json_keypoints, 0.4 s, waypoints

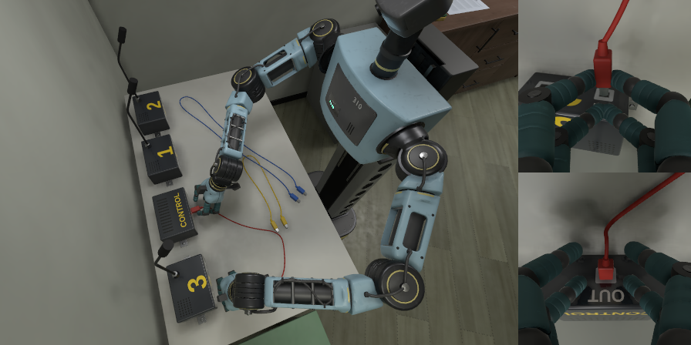R 587 18 50, 48 0 -88, 0 100 0, 37, tips 18 -27 131, 19 26 131, -19 27 131, -19 -26 131. L 590 311 79, 25 -15 -96, 0 99 -16, 6, tips 19 10 129, 19 -12 130, -19 -5 130, -19 4 130. Base. Camera 548 381 903, -20 -43 -88, -93 36 3
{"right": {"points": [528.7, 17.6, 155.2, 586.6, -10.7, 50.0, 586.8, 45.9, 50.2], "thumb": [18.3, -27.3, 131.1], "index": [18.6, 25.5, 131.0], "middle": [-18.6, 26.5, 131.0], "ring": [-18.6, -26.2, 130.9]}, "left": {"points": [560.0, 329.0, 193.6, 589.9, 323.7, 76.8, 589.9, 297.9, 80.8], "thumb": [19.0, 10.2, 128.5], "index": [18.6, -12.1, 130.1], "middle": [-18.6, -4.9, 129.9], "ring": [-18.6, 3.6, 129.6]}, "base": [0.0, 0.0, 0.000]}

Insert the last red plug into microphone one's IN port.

{"right": {"points": [475.8, -26.6, 208.9, 532.7, -26.5, 99.7, 532.9, 26.9, 113.9], "thumb": [18.3, -26.4, 131.0], "index": [18.6, 25.6, 130.7], "middle": [-18.6, 24.7, 131.1], "ring": [-18.6, -25.3, 131.2]}, "left": {"points": [537.0, 240.4, 194.1, 565.1, 194.5, 86.4, 565.2, 176.8, 95.8], "thumb": [18.7, -27.1, 97.8], "index": [18.6, 37.9, 72.1], "middle": [-18.6, 41.4, 70.4], "ring": [-18.6, -41.5, 70.2]}, "base": [0.0, 0.1, 0.000]}
